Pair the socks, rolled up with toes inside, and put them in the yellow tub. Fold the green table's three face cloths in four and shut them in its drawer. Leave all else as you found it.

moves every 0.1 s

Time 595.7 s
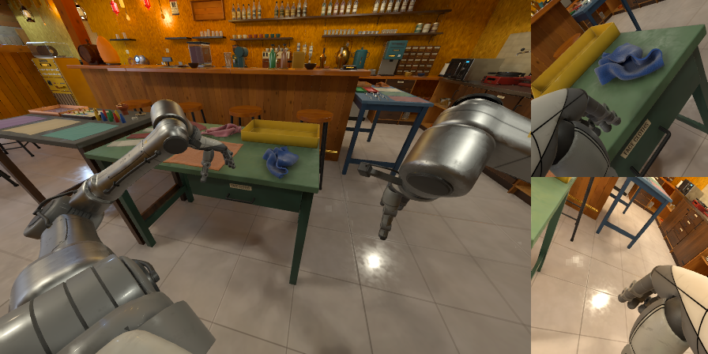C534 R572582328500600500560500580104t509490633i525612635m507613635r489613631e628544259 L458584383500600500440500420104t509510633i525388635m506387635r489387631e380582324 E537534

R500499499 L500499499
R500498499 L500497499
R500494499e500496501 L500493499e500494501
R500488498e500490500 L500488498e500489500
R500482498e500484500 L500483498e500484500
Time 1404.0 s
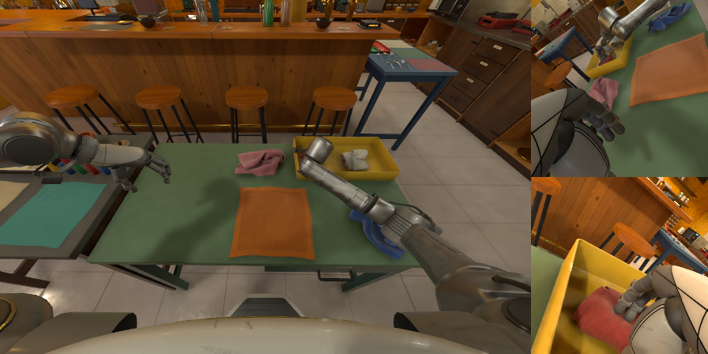C551 R555647401507598518536481591057t513516634i524590635m506590635r488586631e597616299 L414604331500600500413500450071t512492634i525406636m506405635r488405631e348525249 E500550

R500500496497500501500t499494500i500506500m500506500r500505500
hold
Ri501502500
Ri501500500m501500501
Ri501499500m501499501
Ri500498500m501498501
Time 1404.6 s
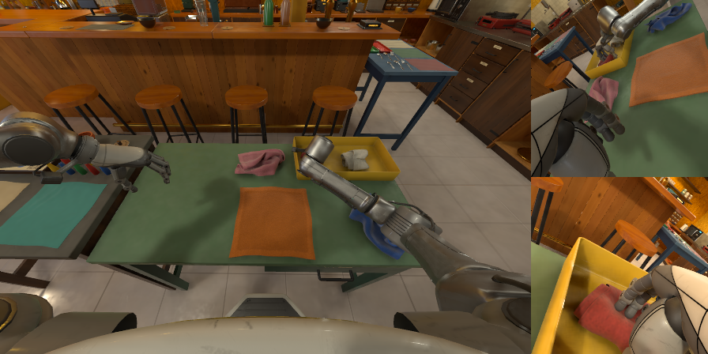C551 R555647401506599516536483592067t512511634i525594635m507594635r488591631e597616300 L414604331500600500413500450071t512492634i525406636m506405635r488405631e348525249 E500550

Ri500497500m500497500
Ri500497500m500497500
R501498499i500497500
R501494499m500498501
R501490499i500497501m500498501e502494505
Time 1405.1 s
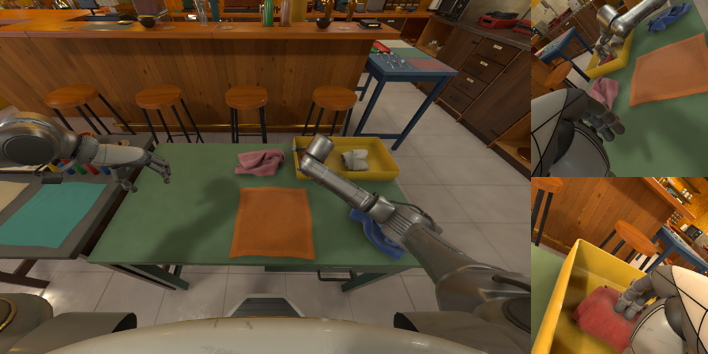C551 R555645400506599516536483592064t512511634i525591635m507592636r488591631e597615300 L414604331500600500413500450071t512492634i525406636m506405635r488405631e348525249 E500550

R501485500
R501481500m499498500
R501477499i499500500m500500499
R501475498499499501500
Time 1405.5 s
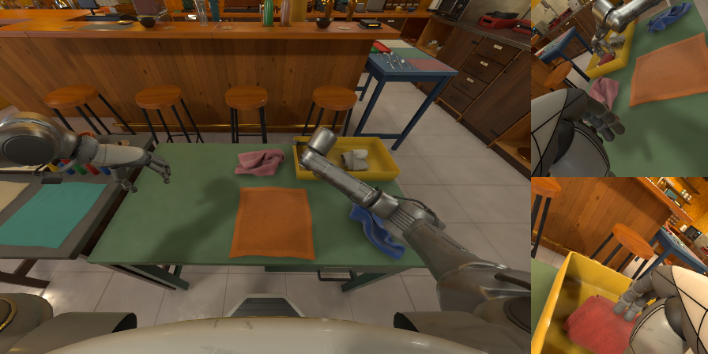C551 R555637400506599515536483592063t512511634i525590636m506590635r488591631e598613302 L414604331500600500413500450071t512492634i525406636m506405635r488405631e348525249 E500550

R501474497497498502500i500501500
R501474495496497501500
R501475493496496501500r500501500
R502478491496496501500e508488506
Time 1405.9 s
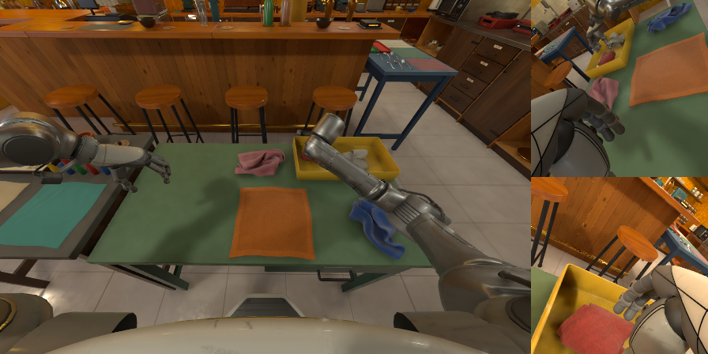C551 R555627398504599510532489594063t512511634i525590636m507591635r488591631e600609304 L414604331500600500413500450071t512492634i525406636m506405635r488405631e348525249 E500550

R502480490496497502500t500499499i500502499m500502500r500502500
R501483489497497501500
R500485487498496501500t500499500i500501500m500501500
R500486484498496501500t500498500i500501500m500501500r500501500
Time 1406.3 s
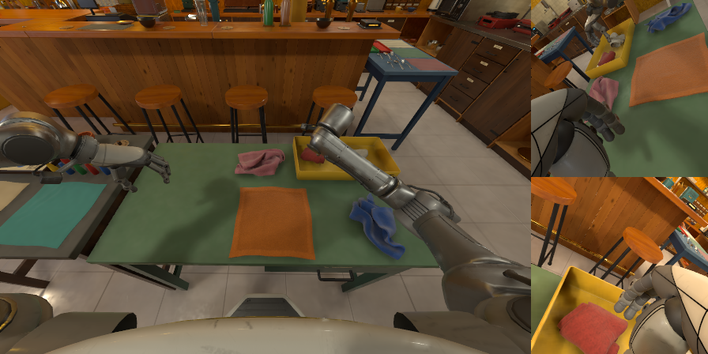C551 R555621393502600507527493596066t512510634i525592635m507592635r488593631e603605305 L414604331500600500413500450071t512492634i525406636m506405635r488405631e348525249 E500550

R499487482497496501500t500500501i500500501m499500500r501500500
R499488480497497500500t500498500i500502500m500502500r500502500
R498489478497497500500t500499500i500501500m500501500r500501500
R498491476498496501500t500498500i500502500m500502500r500503500
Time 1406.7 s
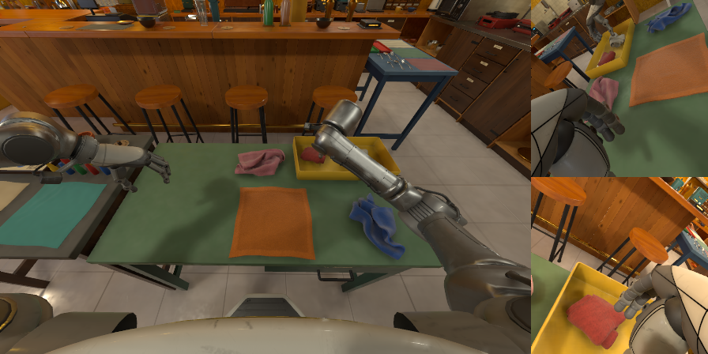C551 R554616385501600503522496597069t512508634i525593635m507594635r488594631e606605303 L414604331500600500413500450071t512492634i525406636m506405635r488405631e348525249 E500550

R497492474498496501500t500499500i500501500m500501500r500501500
R498494475498497501500t500498500i500502500m500502500r500502500
R498495477497498500500t500499500i500501500
R498497481498498500500t500498500i500502500m500502500e504499497
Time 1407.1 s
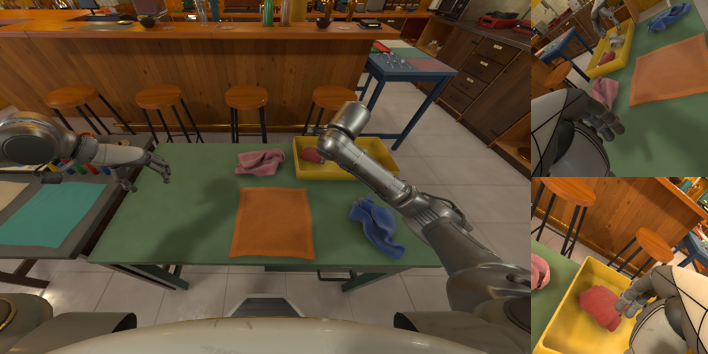C551 R552614375500600501518499598072t511507634i525595636m507595635r489596631e608607301 L414604331500600500413500450071t512492634i525406636m506405635r488405631e348525249 E500550

R498499486498498500500t500499500i500501500r500501500
R500500491
hold
hold
hold
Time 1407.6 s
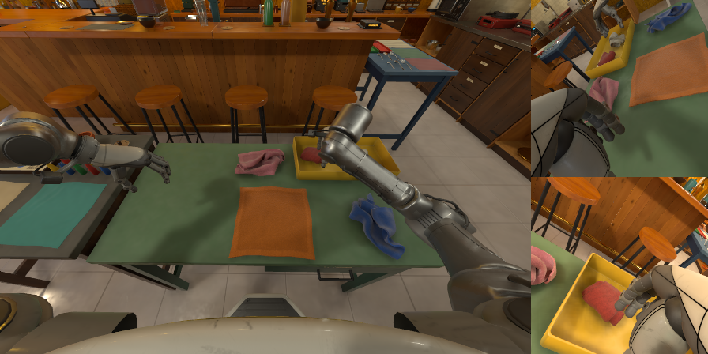C551 R552614372500600500517500599074t511506634i525596636m507596635r489597631e609607300 L414604331500600500413500450071t512492634i525406636m506405635r488405631e348525249 E500550

B498500500
B488498501
B472496502
R501497495 B458494502
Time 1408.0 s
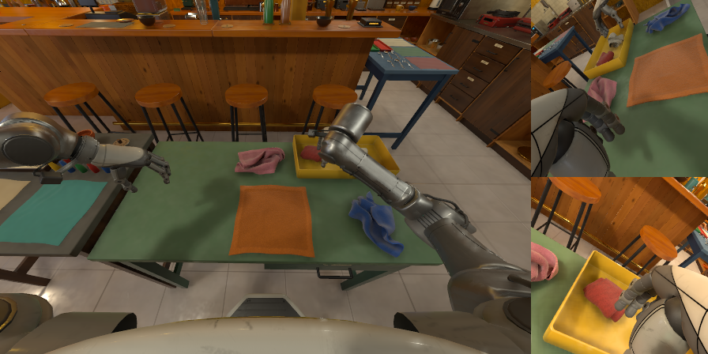C551 R552615372500600499517501599074t511506634i525596636m507596635r489597631e609607298 L414604330500600499413500450071t512492634i525406636m506405635r488405631e348525247 E500550

B449493503
B450493502
B461495502
B478497501
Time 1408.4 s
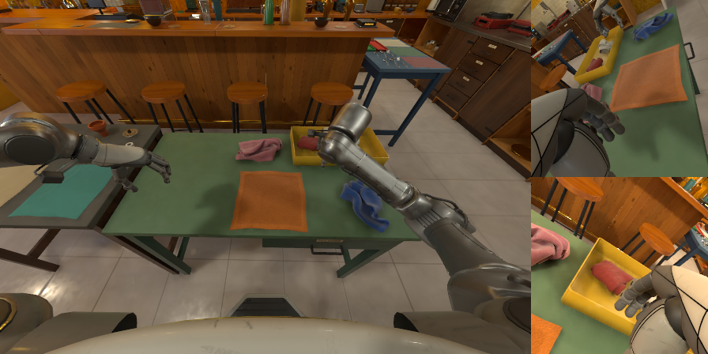C550 R552614373500600500517500599074t511506634i525596636m507596635r489597631e609607301 L414604332500600500414500450071t512492634i525406636m506405635r488405631e348526251 E500550

hold
hold
hold
hold
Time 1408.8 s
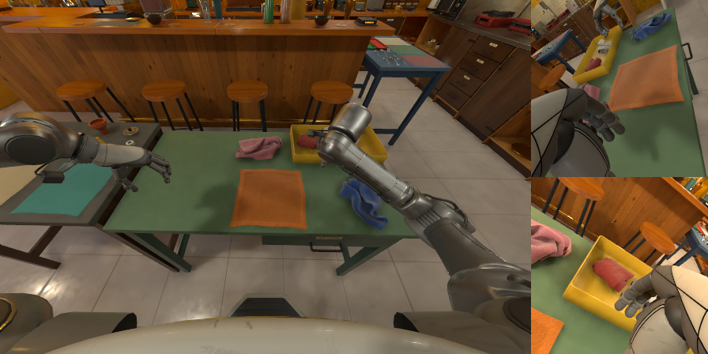C551 R552615373500600499517501599074t511506634i525596636m507596635r489597631e609607299 L414605331500600500414500450071t512492634i525406636m506405635r488405631e348526249 E500550

hold
hold
hold
hold
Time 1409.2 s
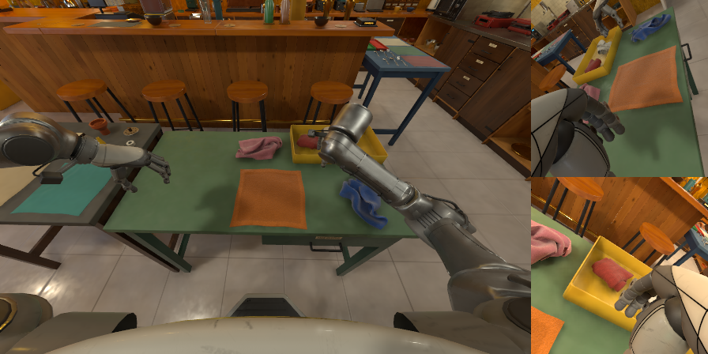C550 R552614372500600500517500599074t511506634i525596636m507596635r489597631e609607300 L414604331500600500413500450071t512492634i525406636m506405635r488405631e348525249 E500550

hold
hold
R499501493501500500500 L504501502501498500500
R496504488502499500500t500499500i500501500r500501500 L507505507501496500500t500501500i500499500m500499500r500499500
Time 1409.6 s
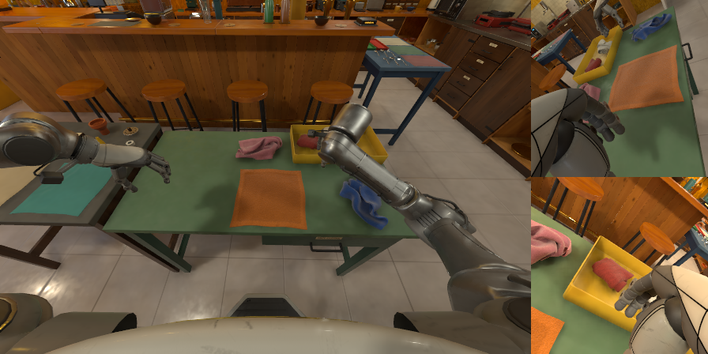C551 R552614372500600500517500599074t511506634i525596636m507596635r489597631e609607299 L415604331500600500414500449071t512492634i525406636m506405635r488405631e348526249 E500550

R493508482502498500500 L512510511501493499500
R491511478503498500500t500499500m500501500r500501500 L515512515502491498500r500499500
R488514472504498500500t500499500 L519515517502488498500t500501500
R487515468505498500500t500498500i500501500m500502500r500501500 L521517517503487498500t500502500i500499500m500499500r500499500
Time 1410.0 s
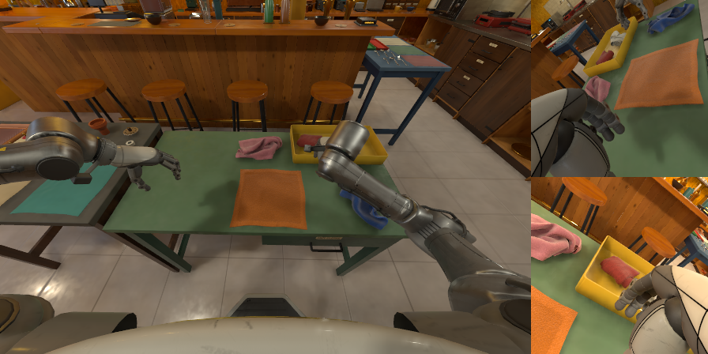C551 R548619363500600505514495599075t511505634i525597636m507597635r488598631e609612294 L420610337502600502421502439072t511493634i525405636m506405635r488404631e347533256 E500550

R487515467505497499500m500501500 L524518515504486498500
R487516467504497499500i500501500m500501500r500501500 L524519513504486497500i500498500m500498500r500498500
R487516469504497500500e501513481 L525518511504485497500
R488515471504497500500t500499500i500501500m500501500r500501500 L524518509503485498500t500501500i500498500m500498500r500498500
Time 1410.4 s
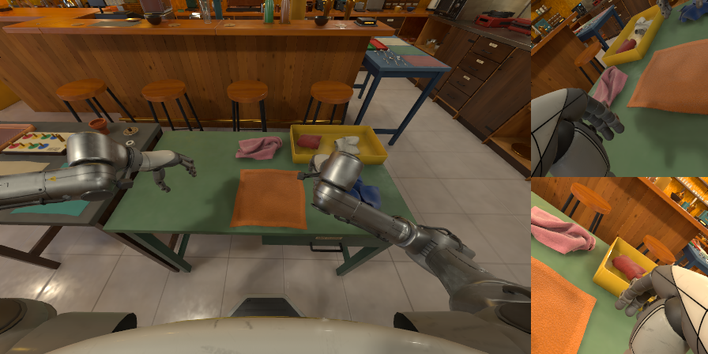C551 R542625351501599512510488599078t511504634i525598636m507598635r488599631e610619285 L429617344504600506435507424075t511495634i525403636m506403635r488402631e347549263 E500550

R489514473505497500500r500501500 L524518506503486498500
R490514474505498500500t500499500i500502500m500501500r500502500 L524518504503486498500t500502500r500499500
R491514475505498500500t500499500m500501500 L524517502504486498500
R492513477504497499500 L524516500504486498500i500499500m500499500r500499500
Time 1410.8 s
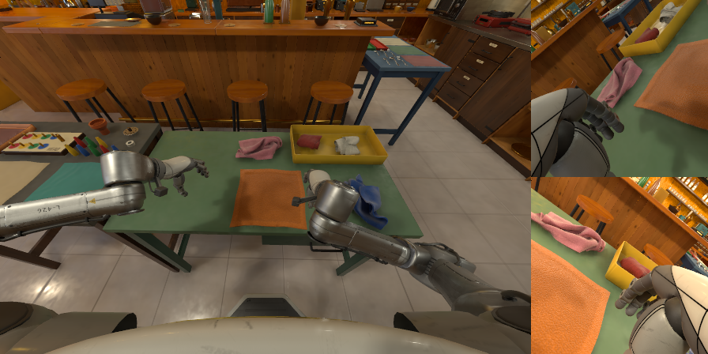C551 R537631340501598519507481598080t511503634i525600636m507599635r488600631e610624276 L439625347505599511452512413078t511496634i525402636m506402635r488401631e351570269 E500550

R493512479503498500500 L525515495504488498500
R493511480503498500500t500499500m500501500e501506485 L527515490505490499500t500501500i500499500m500499500r500499500
R494510480503499500500e501505486 L528514485505491499500m500499500
R494508481503499500500 L529513481505491499500t500502500i500499500r500499500
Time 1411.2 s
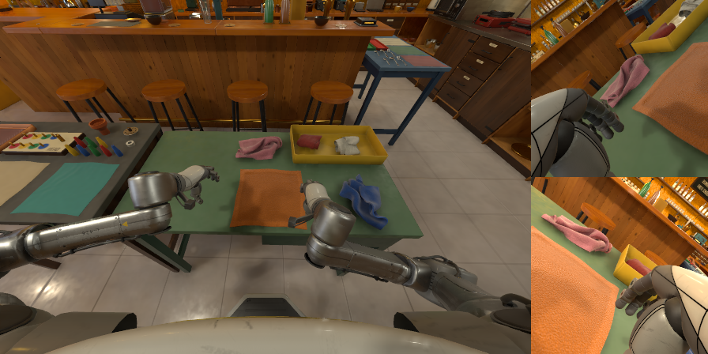C551 R534636332501597524504476597082t511502634i525600636m507600635r488601631e610627270 L449631344506598518467519407080t511497634i525401636m506401635r488400631e359592271 E500550

R494508482503499500500 L530513477505490499500
R494508483504498500500t500499500i500501500m500501500r500501500 L530513474506490500500i500499500m500499501r500499500
R495509483504498500500 L529513473505491500500e535548494
R495509484503499500500 L528513472505491499500t500501500i500499500m500499500r500499500e536543491
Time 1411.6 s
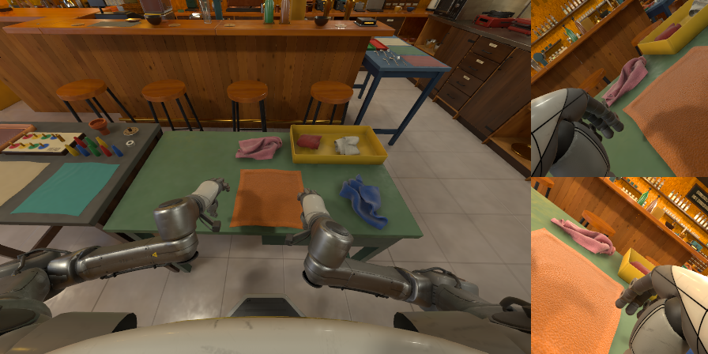C550 R531639326501595530502470595083t510501634i525600636m507601635r488601631e609630263 L461637334504597526480526405082t511498634i525400636m506400636r488399631e372613269 E500550

R495510485503499500500 L525514473505490499500r500499500e535540487
R495511486503499500500i500501500m500501500r500501500 L522516474505490499500i500499500m500499500r500499500
R497513487503499500500 L518517477505491499500m500499500
R498514489503499500500 L515519480505491499500
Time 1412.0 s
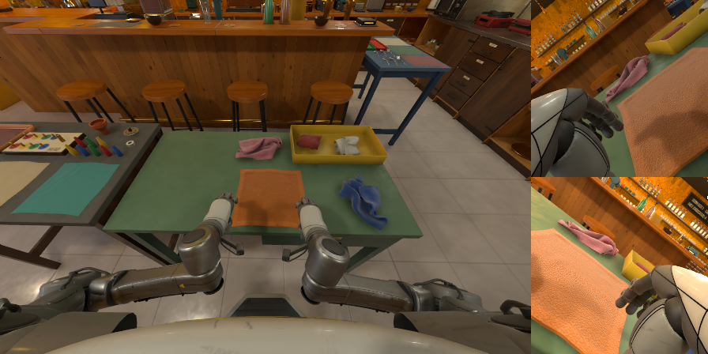C550 R529644321501594534501466594084t510501634i525601636m507602635r488602631e610632257 L470643324502594533495533406084t510499634i525399636m506399636r488398631e386628262 E500550

R498517491503499500500e507499488 L510520484503494500500
R498518493e506499491 L506520489502498500500
R499517495502500501500e505499491 L503517493501500500500
R499513496 L501514496501500500500
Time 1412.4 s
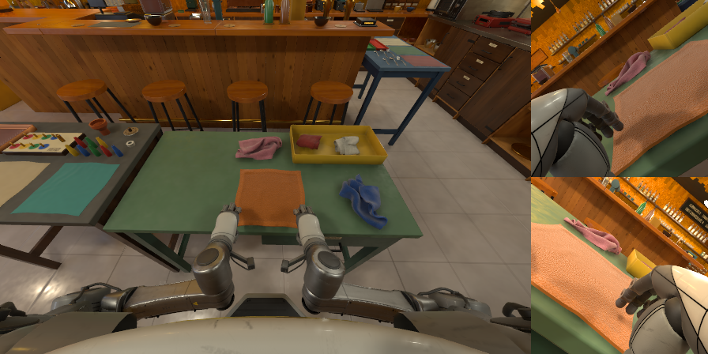C550 R529651318500593537500463593084t510501634i525601636m507602635r488602631e611631252 L473651320500593537500537407084t510499634i525399636m506398635r488398631e390633255 E500550

R500507497
L500502498
hold
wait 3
R499499500
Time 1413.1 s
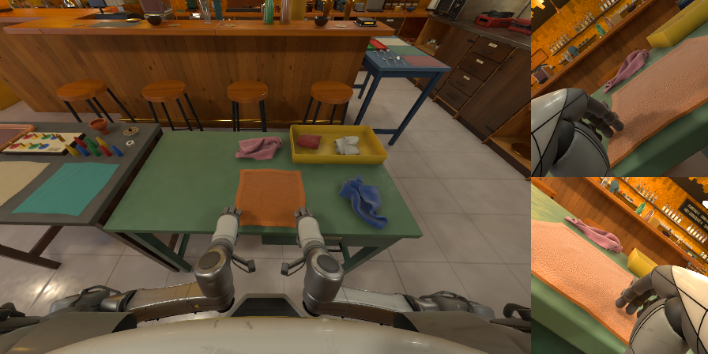C550 R529653317500593538501462593084t510501634i525601636m507602635r488602631e612631251 L473653319500593537500537407084t510499634i525399636m506398635r488398631e390633254 E500550

hold
hold
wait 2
R500500499 L500501500
R500501500
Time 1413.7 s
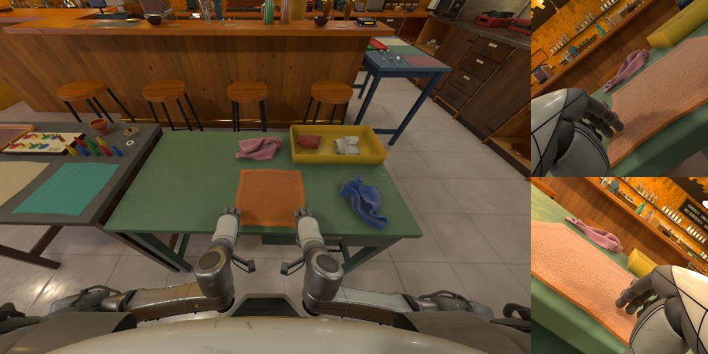C550 R529653318500593538501462593084t510501634i525601636m507602635r488602631e612631251 L473653319500593537500537407084t510499634i525399636m506398635r488398631e390633254 E500550

R500501500 L500501500
R500501500 L500501500
R500501500 L500501500
R500501500 L500501500
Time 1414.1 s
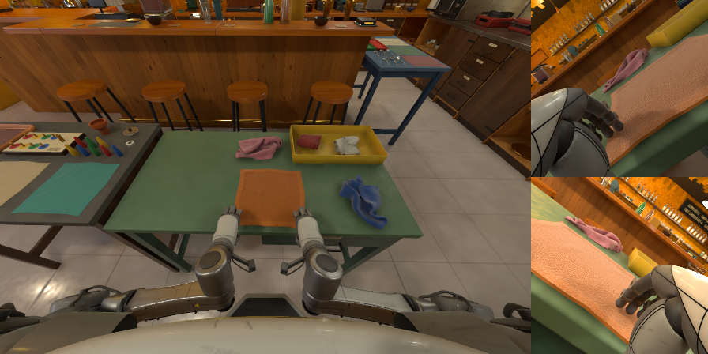C550 R529654318500593538501462593084t510501634i525601636m507602635r488602631e612631251 L473654320500593537500537407084t510499634i525399636m506398635r488398631e390633254 E500550

R500501500 L500501500
R500501499
R500501499
R500501500 L500500499
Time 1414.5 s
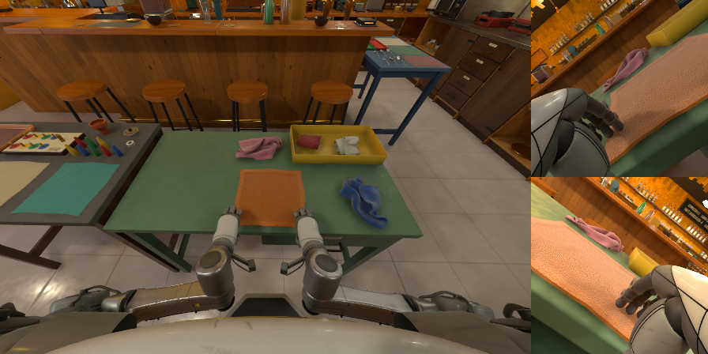C550 R529655318500593538501462593084t510501634i525601636m507602635r488602631e612631251 L473654320500593537500537407084t510499634i525399636m506398635r488398631e390633254 E500550

R500502500
R500502500
R500502500 L500500500
hold
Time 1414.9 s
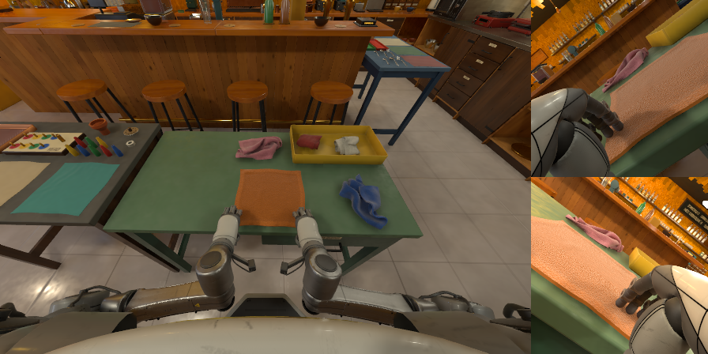C550 R529655319500593538501462593085t510501634i525602636m507602635r488602631e612632251 L473655320500593537500537407084t510499634i525399636m506398635r488398631e390633254 E500550

Ri499500500 L500500500
R500501500
Rm500499501 L500501500
hold
hold
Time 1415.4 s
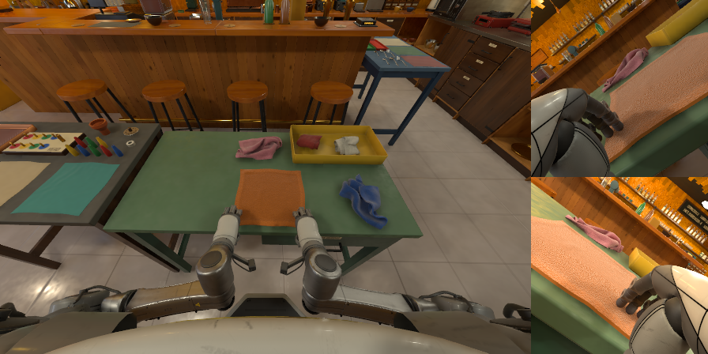C550 R529655319500592538501462592085t510501634i525602636m507602635r488602631e612631251 L473655320500593538500538407085t510499634i525399636m506398635r488398631e390633254 E500550

Ri500499500 L500500499i499499500
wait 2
R500501499499500499500 L500502499
R500502499500499499500r500499500 L499503498501500500500i500501500m500501500
R500503498503500499500 L499505496505500500500t500497500r500503500
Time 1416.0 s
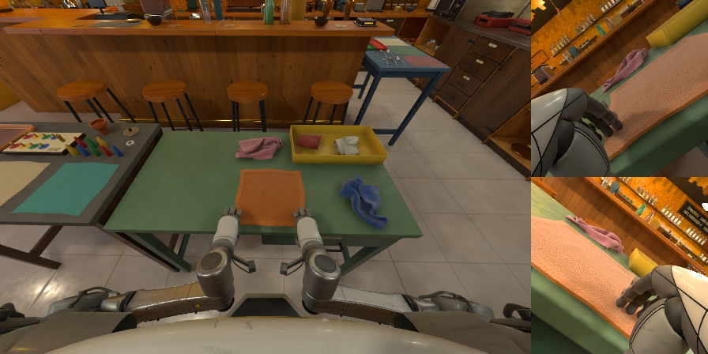C550 R529655319500592539500461592085t510501634i525602635m507602636r488602631e612631251 L473656320500592539500539408086t510499634i525397635m507397635r488398631e390633253 E500550

R500504496507500500500i500498500m500499500 L499507495508500500500t500500499i500501500r501500500
R500506494510500500500t500504501r500496500 L500507493511500500500t500498500i500502500m500502500r500502500
R501507493512500500500t500501500m500499500r500499500 L500507492512500500500t500493501i500507501m500505500r500504500
R501508493513500500500t500502500i500498500r500499500 L500507491513500500500t500501500i500504500m500503500r500499500
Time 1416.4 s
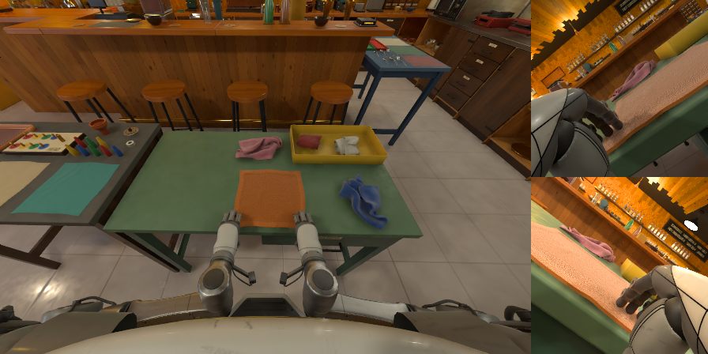C550 R529657317501585553500447585083t511503634i525602635m507603635r488599631e613632246 L473658318500584554500554416081t511495634i525398635m507397635r489402631e389633248 E500550

R500508493514499500500t500506500i500495501m500498500r500498500e503498493 L500507491513500500500t500497500m500501500r500501500e497499492
R500508494514499500500t500500499i500498501m500497500r500501500 L500507492513500500500t500503499m500502500r500498500e498499495
R500507494514500500500t500502500i500496501m500498500r500498500 L499507494514500500500t500499500i500503501m500502500r500501500e499500497
R500507494513500501500t500497500i500498500m500499500r500501500 L499507495514500500500t500493500i499507501m500504500r500504500
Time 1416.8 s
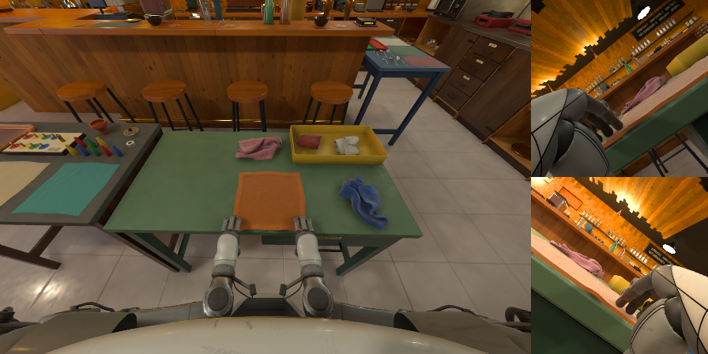C550 R529659316501572569500431572081t511505634i525602636m507602635r488599631e613631244 L473660316500572569500569428082t511496634i525398635m507397635r489401631e388633245 E500550

R500506494513500501500t500499500i500496500m500496500r500499500 L500506495514500500500t500499500i500504500m500502500r500501500
R500506495513499500500t500501500i499500500m500499500r500499500 L500505495513500500500i500501500m500501500
R499506495514499500500t500507500i499498501m500498500r500498500 L500506495513501500500t500497500i500504500m500503500r500502500
R499505495514500500500t500501500i500497500m500497500 L500505495514501500500t500501500i500503500m500502500r500501500
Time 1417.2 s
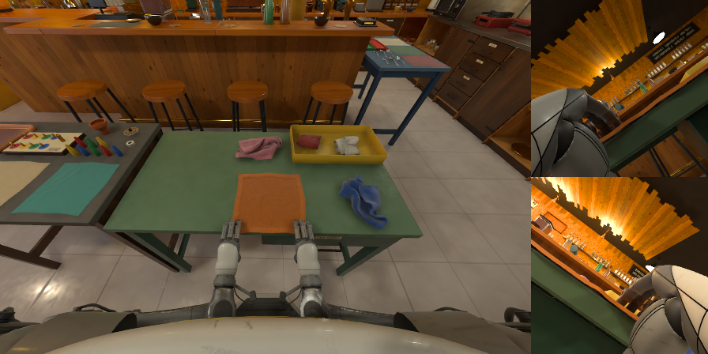C550 R529661315500558582499418558078t512508634i525602636m507601635r488598631e612632243 L473661315500557582499582443077t512492634i525399635m507399635r489403631e389634245 E500550

R500504495514500500500t500500499i500496500m500495500r500498500 L500504495514500499500t500501500i500506500m500505500r500501500
R500503496514500500500t500498500m500495500 L500504496514500499500t500499500i500503501m500501501r500502500
R500503496514500500500t500501500i500495500m500495500r500497500 L500504496514500500500t500493500i499505501m500502500
R500503496513500500500m500495500 L500503496514500500500t500499500m500503500
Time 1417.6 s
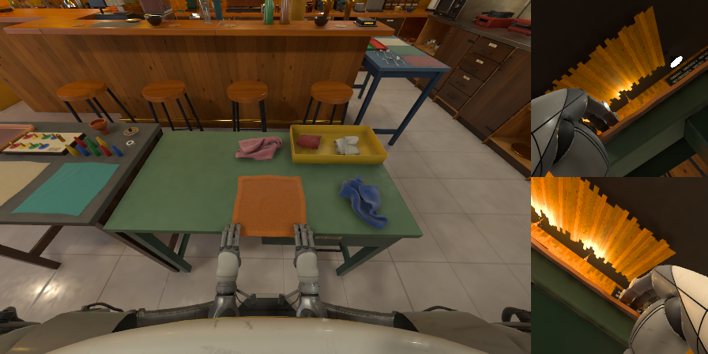C550 R529662313500540592500408540074t511507634i525597635m507597635r489596631e609634244 L473662314500539592500592461072t512490634i525402636m507401635r489405631e392635246 E500550

R500503496513500500500t501503500i500495500m500495500r500496500e491504508 L500502496513500500500t500499500m500505500r500502500
R500503496513500500500t500501500i500499500m500500499 L500502496513500500500t500501500i500504500m500505500r500502500
R500502497513500500500t500505500i500497500m500498500r500496500 L500502497513500500500t500499500i500504500m500505500r500503500
R500501497512500500500t500501500i500498500r500498500 L500502497512500500500m500505500
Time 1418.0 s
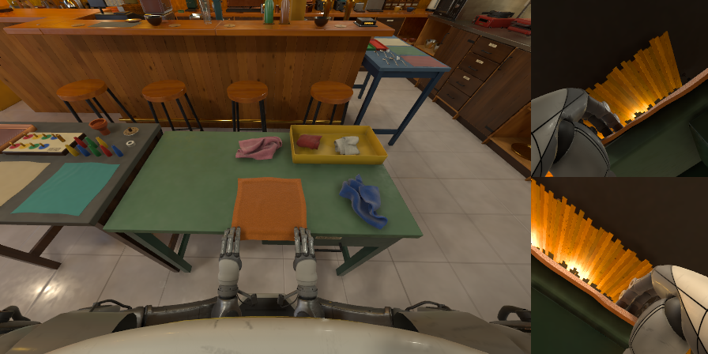C550 R529662312500522598500402522069t512510634i525595635m507595635r489593631e605636246 L473662313500521598500598479069t512490634i525405636m507405635r489408631e396638247 E500550

R500501497511500500500t500503500i500495500m500495500r500497500 L500501497510500500500t500498500i500504500m500505500r500502500
R500501497508500500500t500501500i500499500m500499500r500497500 L500500497508499500500i500504500
R500500498505500500500t500507500i499496500m500498500r500496500 L500500498506499500500t500499500i500499500m500501500r500501500
Rt500501500i500497500m500497500r500499500 Lt500495500i500502500m500502500r500503500
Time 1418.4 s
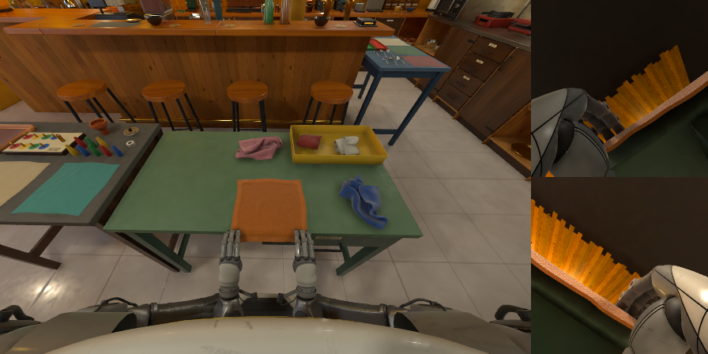C550 R529662312500511599499401511063t513514634i525592635m507593635r489591631e602638248 L473662312500510599500599490066t512489634i525406636m507407636r489409631e400639249 E500550

R500499499501500500500t500504500i500497500m500498500r500497500 Lt500499500i500501500r500501500
Rt500497500m500497500r500499500 Lt500499500i500501500m500501500
R500500499 Lt500493500i500504500m500503500r500502500
Ri500497500r500501500 Lt500502500r500499500
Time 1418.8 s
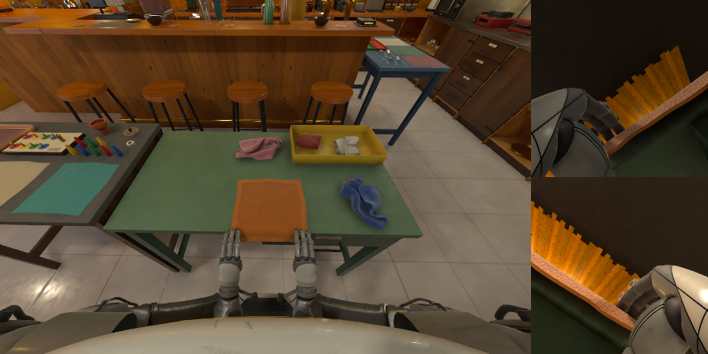C550 R529662312500511599499401511063t512512634i525592635m507592636r489591631e602638248 L473662312500510599500599490059t513484634i525408636m507408636r489411631e400639249 E500550

Rm500497500
Rm500497499 Lm500503500
Rr500499500 Li500504500
Ri500497500m500497499
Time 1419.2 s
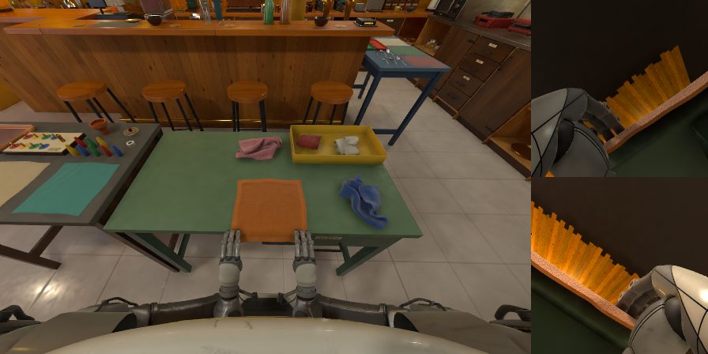C550 R529662312500511599499401511063t512512634i525591635m507591635r489591631e602638248 L473662312500510599500599490064t512488634i525408636m507408636r489410631e400639249 E500550

Rt500501500 Lt500499500i500502500r500501500
R500499499t500503500i500495500m500496500r500497500 L500499499t500497500i500504500m500505500r500503500
R500497499t500504500i500497500m500499500r500495500 L500497498i500501500m500501500r500504500e498499504
R500496498501500500500t500500499i500499500r500499500 L500496498501501500500t500500499m500501500r500501500
R500496498t500502500i500497500m500497500r500497500 L500496499t500498500i500503500m500504500r500503500
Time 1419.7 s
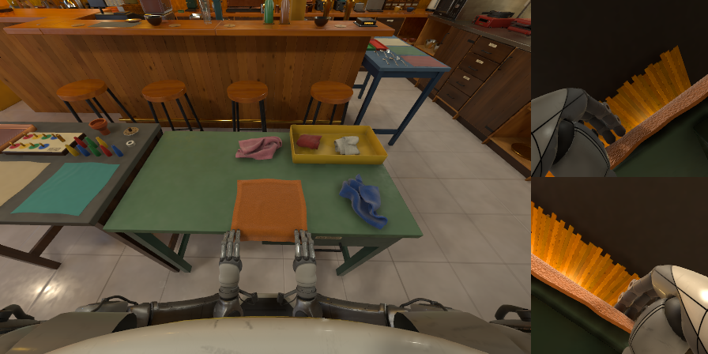C550 R529661312500511599499401511059t513515634i525590635m507590635r489588631e602637248 L473661312500510599500599490060t513486634i525409636m507410636r489413631e399639250 E500550

R500496498t501504500i500495500m500495500r500495500 L500496498t501496500i500504500m500506500r500505500
R500495499501501501500i500494500m500494500 L500495497i500505500
R500495499t501504500i500495500m500495500r500495500 L500495498501500501500t501496500i500505500m500506499r500505500
R500495499501500500500t501503500i500495500m500495500r500495500 L500496498t501496500i500506500m500506499r500505500
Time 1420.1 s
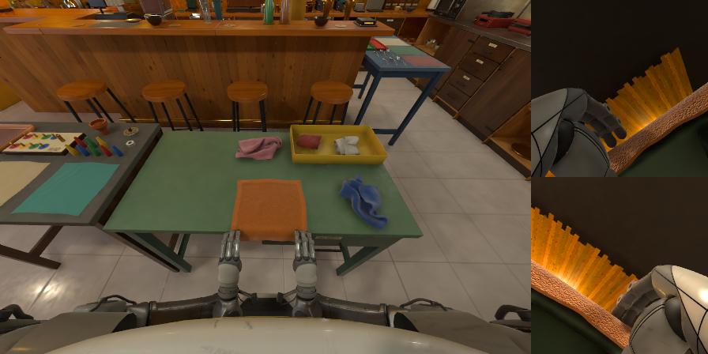C550 R529659311501510600500400510049t513518634i525584636m507584635r489583631e602637248 L473659311501509600500600491050t513482634i525415636m507416636r489418631e398638250 E500550

R500496498t501503500i500495500m500495500r500495500 L500496499i500505500m500506500r500505500
R500496498502500500500t501504500i500495500m500495500r500495500 L500496498t501496500i500506500m500505500r500505500
R500496498i500495500m500495500r500495500 L500495498501500500500i500506500m500505500r500505500
R500495499t501504500i500495500m500495500r500495500 L500496498t501496500i500506500m500505500r500505500
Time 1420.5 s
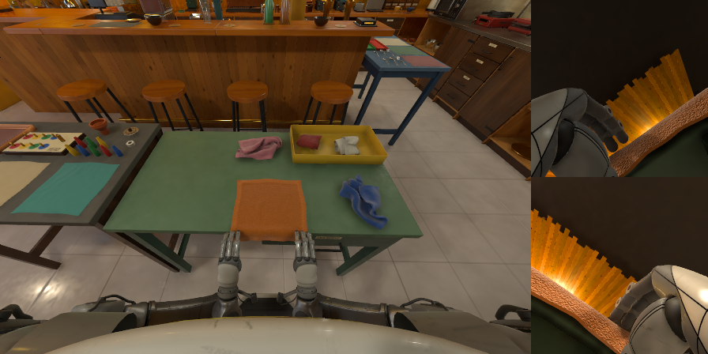C550 R529658311500508600500400508039t514522634i525577636m507578635r489577631e603637248 L473658311500509600499600491039t514478634i525422636m507424635r489424631e398638250 E500550

R500495499t501506500i500495500m500495500r500495500 L500496499t501494500i500506500m500505500r500505500
R500496498501500500500t501504500i500495500m500495500r500495500 L500496499501500500500t501496500i500506500m500505500r500504500
R500496498t501506500i500495500m500495500r500495500 L500496499t501494500i500506500m500505500r500504500
R499496499500500500500i500494500m500495500r500495500 L500496498i500506500m500505500r500504500
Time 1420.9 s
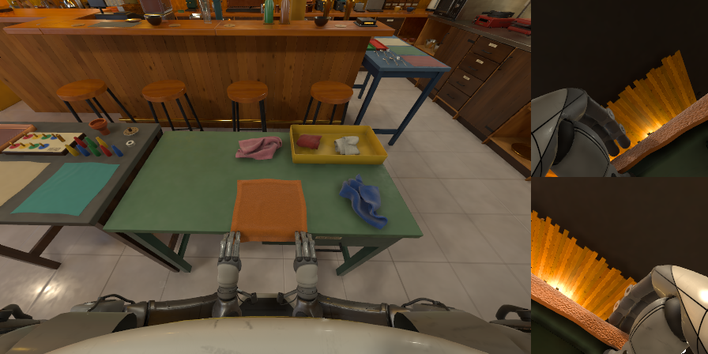C550 R529656310500507600500400507027t515528634i525571636m507571635r489570631e603637248 L473657311500508600499600492026t515472634i525430636m507430635r489430631e397638250 E500550

R499497499499500500500t501506500i500494500m500495500r500495500 L500496498499500500500t501493501i500506500m500505500r500505500
R500497499499500500500i500494500m500495500r500495500 L500496499t501496501i500505500m500505500r500505500
R500497499499500500500t501506501i500494500m500495500r500495500 L500496499499500500500t501496500i500505500m500505500r500505500
R500497499499500500500t500503501i500495500m500495500r500496500 L500496499499500500500t501494500i500504500m500505500r500504500
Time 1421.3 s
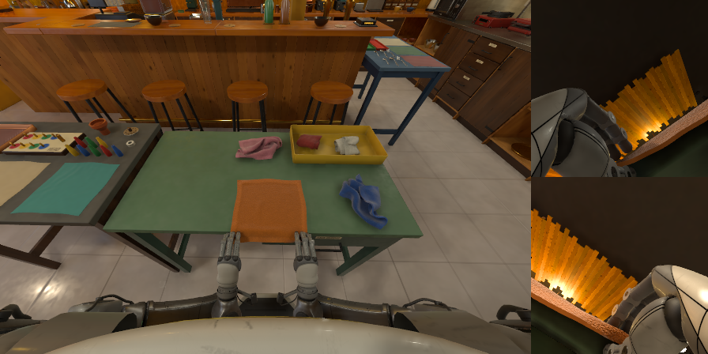C550 R529655311500509600500400509014t516534634i525564636m506565635r489564632e604637248 L473655311500509600499600491014t516466635i525436636m507436635r489436631e396637250 E500550

R500497499499500500500t501504500i500494500m500495500r500495500 L499497499t501494500i500507500m500505500r500505500
R500497499499500500500t501506500i500494500m500495500r500495500 L499497499499500500500t501495500i500507500m500505500r500505500
R500498499499500500500t501506500i499493500m500494500r500494500 Lt501494500i500507499m500505500r500505500
Rt501505500i499493499m500494500r500494500 Lt501494500i499508498m500506500r500505500
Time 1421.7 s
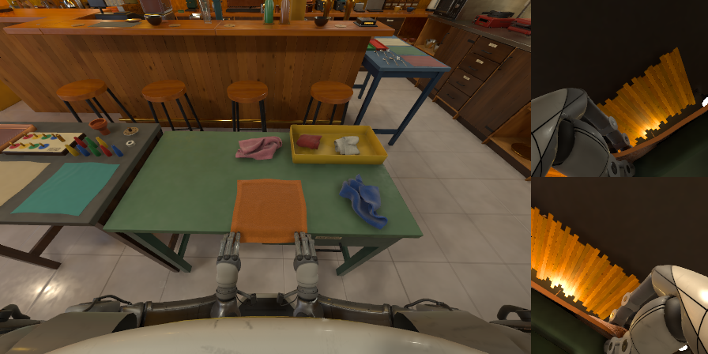C550 R529654310501510599500401510004t517539635i526558637m507560636r489558632e605636247 L473654310500510599499599490003t516461635i526442637m507442636r489442632e395637250 E500550

Rt501507499i499493498m500493499r500494500 Lt501493499m500506499r500505500
Rt501508499i500495499m500492499 Li499504499m500503499r500505500
Rt501509498i499493498m500496498r500497499 Lt502486496i498508497m499505497
Rt502516495i497489496m499494497 Lt503480493i497512495m499507496
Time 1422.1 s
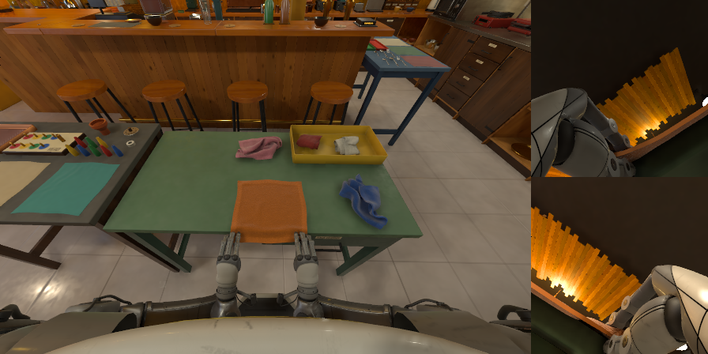C550 R529654310501510599500401510002t516539636i526557637m507557637r489553632e605636248 L473654310500510599499599490001t517461636i526443636m507443637r489448632e395637250 E500550

Rt503524491i496485494m499491495 Lt503476492i496514495m499508496
Rt503523492 Lt503477492
Rt503522492 Lt503477492
Rt502521492 Lt503477492
